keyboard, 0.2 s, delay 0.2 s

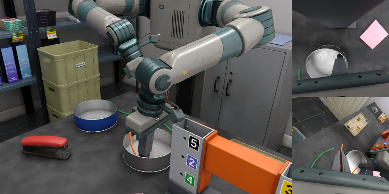R 49 388 750, 48 83 -26, -7 -26 -96, 4. L 0 471 578, -9 99 6, -62 -1 -78, 0. Camera 493, 1 43 90, 100 -1 0

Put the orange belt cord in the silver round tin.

R> f5 s29 i6 e11 l6 x4 L> a2 s1 i1 q2 j1
